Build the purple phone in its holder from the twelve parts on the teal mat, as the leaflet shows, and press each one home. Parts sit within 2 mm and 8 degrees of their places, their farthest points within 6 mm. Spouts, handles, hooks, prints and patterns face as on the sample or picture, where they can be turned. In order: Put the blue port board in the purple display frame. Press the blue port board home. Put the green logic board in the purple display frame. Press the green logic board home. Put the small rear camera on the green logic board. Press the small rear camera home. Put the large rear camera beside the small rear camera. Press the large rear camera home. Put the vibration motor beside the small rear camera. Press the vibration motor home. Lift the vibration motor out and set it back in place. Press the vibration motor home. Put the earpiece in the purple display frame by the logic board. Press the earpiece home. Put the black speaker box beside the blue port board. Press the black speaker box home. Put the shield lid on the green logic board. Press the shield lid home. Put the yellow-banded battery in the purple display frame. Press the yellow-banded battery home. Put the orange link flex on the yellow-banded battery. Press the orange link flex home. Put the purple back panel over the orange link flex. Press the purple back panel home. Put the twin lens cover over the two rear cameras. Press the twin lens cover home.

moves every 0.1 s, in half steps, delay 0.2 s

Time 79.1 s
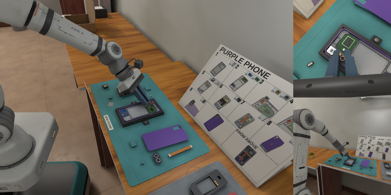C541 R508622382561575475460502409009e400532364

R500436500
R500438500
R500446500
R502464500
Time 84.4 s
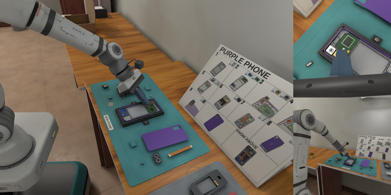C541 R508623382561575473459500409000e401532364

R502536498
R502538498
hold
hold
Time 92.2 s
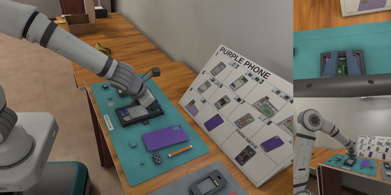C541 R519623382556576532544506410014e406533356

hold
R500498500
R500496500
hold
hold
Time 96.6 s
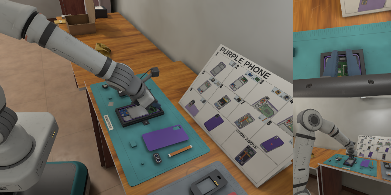C541 R519623382558575533544506410014e405533356

hold
R500498500
R500496500
hold
hold
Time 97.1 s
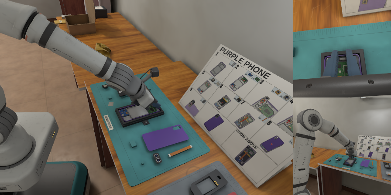C541 R519623383558575533544506410014e405533356

hold
R500494500
R500486500
R500472500500500502500
R500460500499500504500
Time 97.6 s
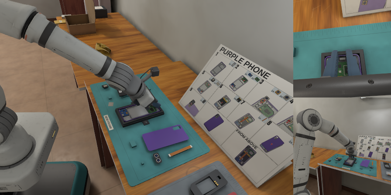C541 R519622383558575533544506410014e405533356

R500446500
R502436500499500504500
R502438500499500504500
R502448500
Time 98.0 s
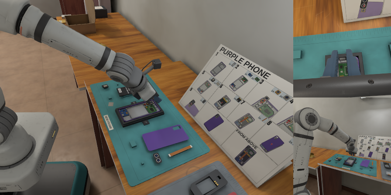C541 R519614382556576532544506410014e402532356

R500462500498500502500
R500480500
R500498500
R500514500
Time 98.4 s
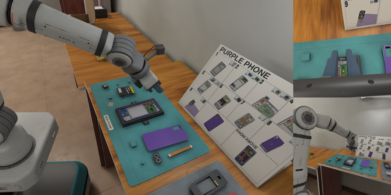C541 R519603382554578531543506410014e399531355

R500534500
R500552500
R500560500
R498562500
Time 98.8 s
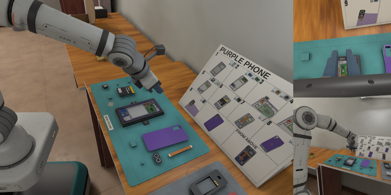C541 R519606382554578531543506410014e400531355

R498552500
R500540500
R500524500
R500514500
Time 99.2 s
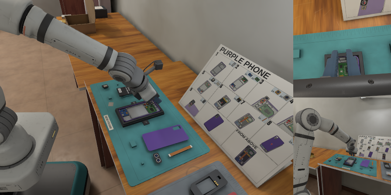C541 R519618382554578531543506410014e404533356

R498506500
R498504500
hold
hold
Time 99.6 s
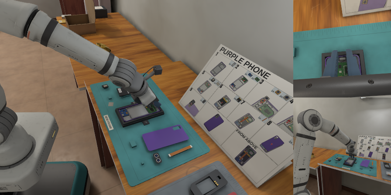C541 R519622383554578531543506410014e406533356

hold
R500500498
R500502498
R500504500
hold
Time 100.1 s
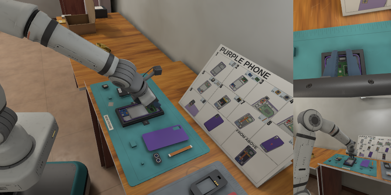C541 R519623382554578531543506410014e406533356

hold
R500500498
hold
hold
R500502500
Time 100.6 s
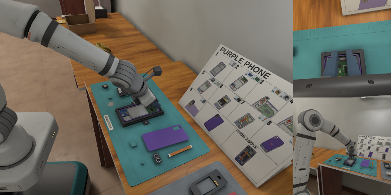C541 R519623382554578531543506410014e406533356

hold
hold
hold
hold
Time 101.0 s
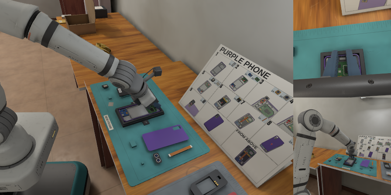C541 R519623382554578531543506410014e407533356

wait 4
R500502500500500500505
hold
hold
hold
R500498502
R500492502
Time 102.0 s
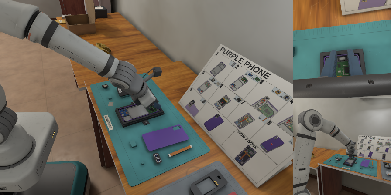C541 R519624382554578531543506410019e407533356

R500488500
R500488500
R500494500496500499497
R500498500492500497500
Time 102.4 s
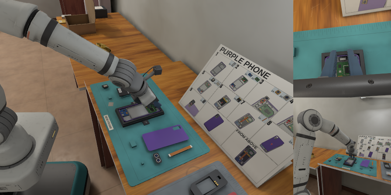C541 R519622382554578531543506410019e406533356

R500500500493502497500
R500500500496502499497
hold
R500498500500500500497
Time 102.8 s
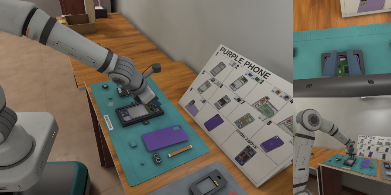C541 R519621382556578527543501410013e405533356

hold
R500500500500500500497
hold
hold
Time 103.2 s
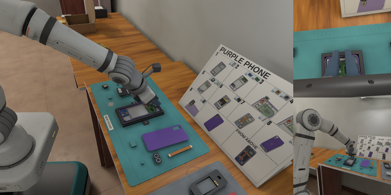C541 R519621382556579527543501410006e405533357

hold
R498506500
R498510500
R500514500
R500518500
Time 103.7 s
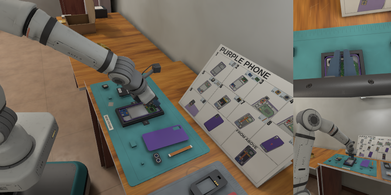C541 R519622382555579527543501410005e405533357

R500524500
R498532500
R498536500
R498538502
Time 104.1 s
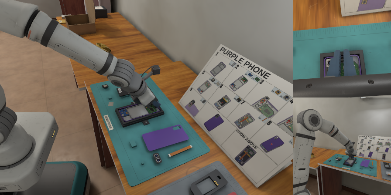C541 R519623382557577527542500409005e406533357

hold
R498536502
R498526500
R498512500
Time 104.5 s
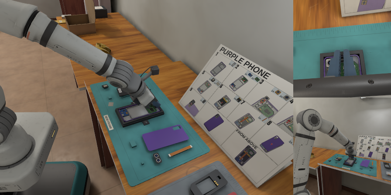C541 R519624383558576528542500409005e406533357

R498500500
R498490498
R498484498
R498484500
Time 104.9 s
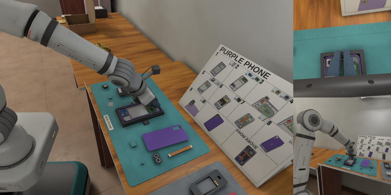C541 R519623383556578527543501410005e406533357

R500492500
hold
R500500500
hold
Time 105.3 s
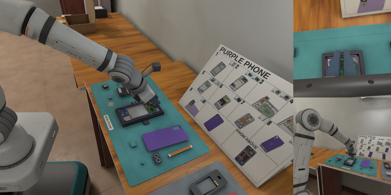C541 R519621382556579527543501410005e405533357

R498500500
R493504497
R489506494
R489508496
R493510497
R498510498
